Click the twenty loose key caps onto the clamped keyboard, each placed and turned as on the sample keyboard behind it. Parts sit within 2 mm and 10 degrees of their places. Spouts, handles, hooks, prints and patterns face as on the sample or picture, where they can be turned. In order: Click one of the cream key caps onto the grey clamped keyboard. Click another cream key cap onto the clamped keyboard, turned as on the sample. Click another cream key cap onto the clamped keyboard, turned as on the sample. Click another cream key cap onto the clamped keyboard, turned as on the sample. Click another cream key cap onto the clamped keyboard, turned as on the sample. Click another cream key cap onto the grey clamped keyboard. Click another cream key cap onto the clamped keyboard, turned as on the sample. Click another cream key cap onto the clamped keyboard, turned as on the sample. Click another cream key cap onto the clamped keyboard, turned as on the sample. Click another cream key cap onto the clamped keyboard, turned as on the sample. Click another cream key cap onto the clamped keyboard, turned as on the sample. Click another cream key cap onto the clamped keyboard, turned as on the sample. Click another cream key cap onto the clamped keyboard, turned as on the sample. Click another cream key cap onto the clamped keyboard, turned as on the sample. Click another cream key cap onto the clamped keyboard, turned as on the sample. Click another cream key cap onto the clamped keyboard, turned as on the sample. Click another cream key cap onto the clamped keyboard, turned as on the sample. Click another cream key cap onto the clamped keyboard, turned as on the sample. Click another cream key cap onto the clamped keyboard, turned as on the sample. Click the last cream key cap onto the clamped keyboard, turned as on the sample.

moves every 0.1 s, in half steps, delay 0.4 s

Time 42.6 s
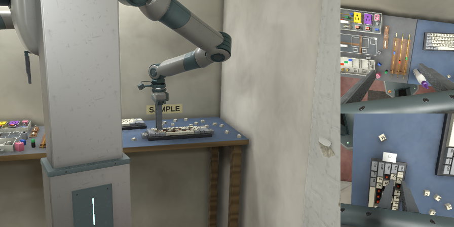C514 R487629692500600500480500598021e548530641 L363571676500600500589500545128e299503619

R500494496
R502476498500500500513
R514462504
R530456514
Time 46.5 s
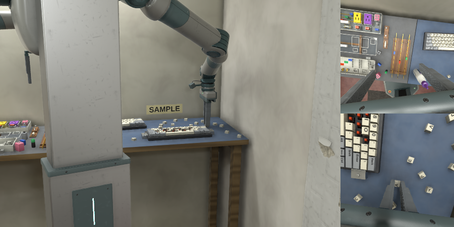C514 R547631724500600500482500598016e548523647 L363571676500600500589500545128e299503619

R428480450500604502500
R426488446500608502500
R426492446500608502500
R424496446498610502500
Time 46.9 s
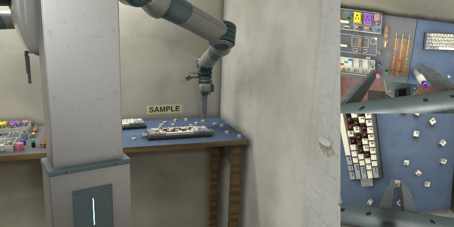C514 R540622719501600501515499599016e554517642 L363571676500600500589500545128e299503619

R424498446498612502500
R422498446498612502500
R422498444500614500500
R422498444500614500500
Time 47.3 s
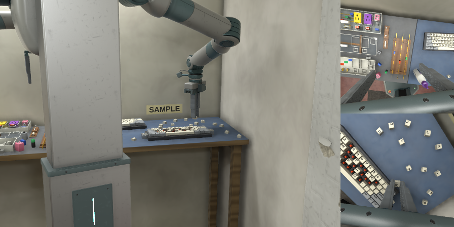C514 R529621712501600501564499577016e556515640 L363571676500600500589500545128e299503619

R422498442500616500500
R420498442500618502500
R418498442500620502500
R416500442500622500500e468588462
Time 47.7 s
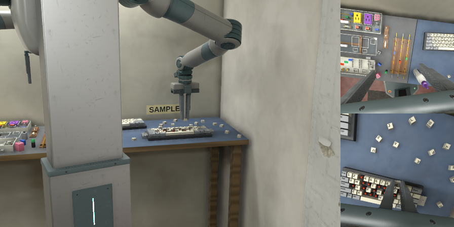C514 R515621702500600500599500514016e557520636 L363571676500600500589500545128e299503619

R418506442500622500500
R418512442500620500500
R430516450500604500500
R448518462500578500500
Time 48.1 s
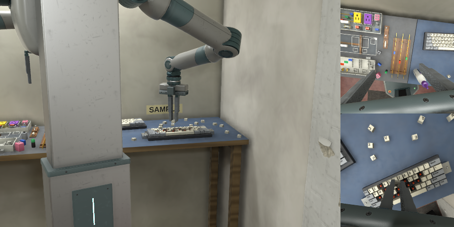C514 R503621694500600500589500455016e555527632 L363571676500600500589500545128e299503619

R468512478500548500500
hold
hold
hold
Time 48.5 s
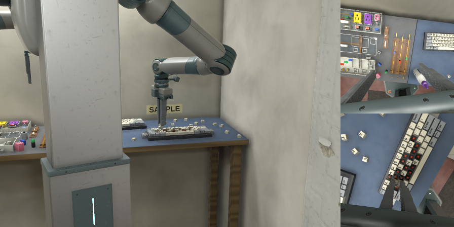C514 R488623684500600500535500406016e546546623 L363571676500600500589500545128e299503619

hold
R500508498
R500518498
R500522498
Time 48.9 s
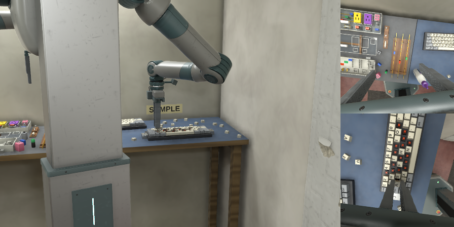C514 R485625682500600500520500402016e544549621 L363571676500600500589500545128e299503619

R500520498
R500514498
R500508498
hold
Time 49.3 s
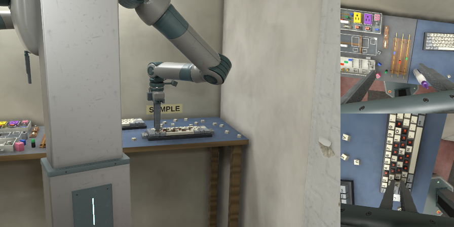C514 R485627683500600500521500402016e544549621 L363571676500600500589500545128e299503619

R500500498500500500510
R500500498500500500505
hold
hold
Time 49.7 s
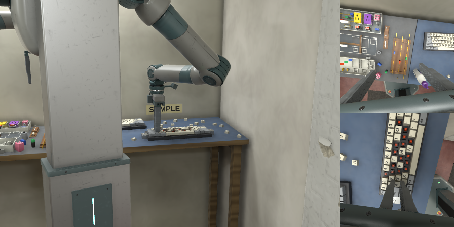C514 R485629683500600500521500402016e543551621 L363571676500600500589500545128e299503619

hold
hold
hold
R498494496
R500488494
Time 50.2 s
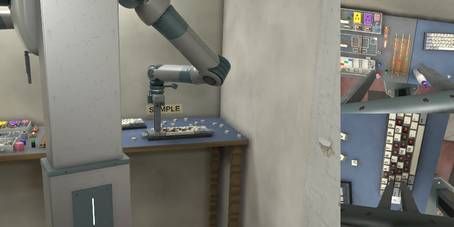C514 R485629683500600500521500402020e543551621 L363571676500600500589500545128e299503619

R502486482
R504490472
R504502472
R502514482
R500518494
R500518498
hold
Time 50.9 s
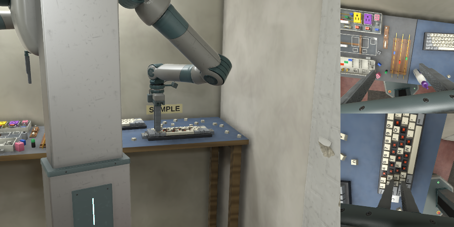C514 R486628681500600500521500402021e544550619 L363571676500600500589500545128e299503619

hold
hold
R500494498
R500476500500498500512
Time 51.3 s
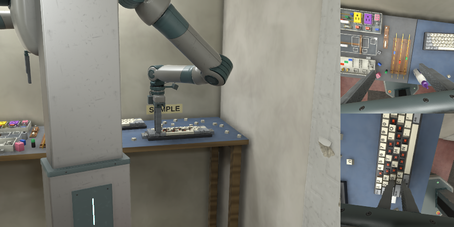C514 R486629679500600500521500402021e544550618 L363571675500600500589500545128e299503619

R504462512500490500500
R510456530502476500500
R522464562500450500500
R532476594500426500500
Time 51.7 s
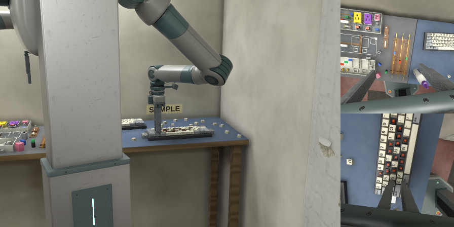C514 R486629679500600500521500402021e544550618 L363572676500600500589500545128e300503619

R540484620500410500500
R544490632500402500500
R544496634500398500500
R546500634502396500500
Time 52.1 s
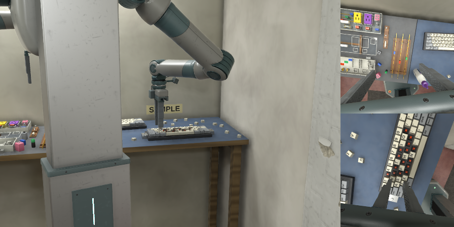C514 R488623686500600500538500408033e546546623 L363571675500600500589500545128e299503619

R544508630502398500500
R542514624502404500500
R532520598502422500500
R522524568502444500500
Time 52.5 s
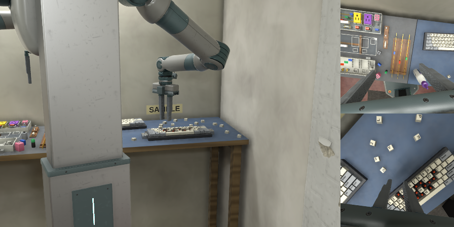C514 R496622708500600499582499443033e544538638 L363571676500600500589500545128e299503619

R512536534
R504546512502486498500
R500546500
R498536498
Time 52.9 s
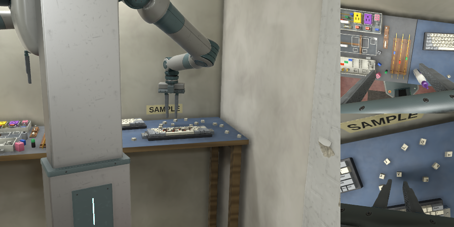C514 R503626729499600499600500495033e534537653 L363571676500600500589500545128e299503619

R498520496
hold
R500500496
hold
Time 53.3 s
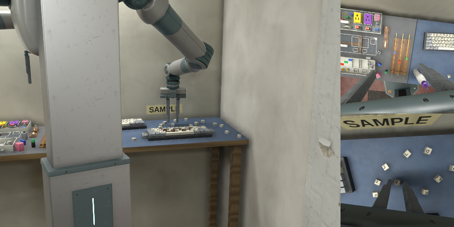C514 R504633731500600499600500501033e529540654 L363571676500600500589500545128e299503619

hold
hold
R498496498500500500478
hold
hold
